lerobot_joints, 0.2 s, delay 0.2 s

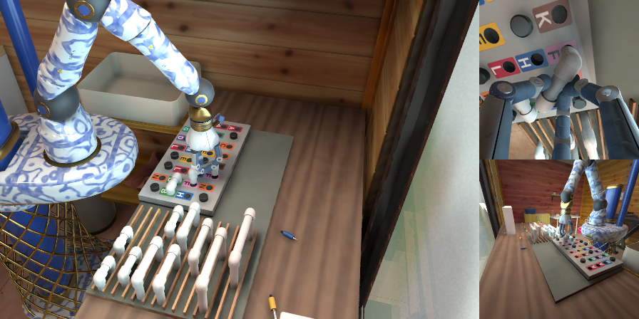R joints 24 26 23 122 -18 35 72, 439 -28 99, 0 0 -100, 49 -87 0, 11, tips 0 -19 146, 6 9 143, -4 10 142. Torso joints 549. Base. Camera 540 -947 920, 0 76 -65, 100 0 1
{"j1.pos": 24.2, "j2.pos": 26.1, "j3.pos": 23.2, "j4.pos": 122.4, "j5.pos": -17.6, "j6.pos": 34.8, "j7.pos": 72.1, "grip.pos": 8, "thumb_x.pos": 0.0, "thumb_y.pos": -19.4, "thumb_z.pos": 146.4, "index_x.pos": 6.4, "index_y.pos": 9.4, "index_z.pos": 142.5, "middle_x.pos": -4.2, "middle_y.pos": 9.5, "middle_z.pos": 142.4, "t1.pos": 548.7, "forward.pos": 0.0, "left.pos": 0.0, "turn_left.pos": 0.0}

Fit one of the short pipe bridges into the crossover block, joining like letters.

{"j1.pos": 24.0, "j2.pos": 26.5, "j3.pos": 22.6, "j4.pos": 122.8, "j5.pos": -17.8, "j6.pos": 33.8, "j7.pos": 72.7, "grip.pos": 0, "thumb_x.pos": 0.0, "thumb_y.pos": 3.6, "thumb_z.pos": 134.4, "index_x.pos": -7.6, "index_y.pos": -4.6, "index_z.pos": 130.5, "middle_x.pos": 9.8, "middle_y.pos": -5.5, "middle_z.pos": 129.4, "t1.pos": 548.7, "forward.pos": -0.1, "left.pos": -0.1, "turn_left.pos": 0.0}
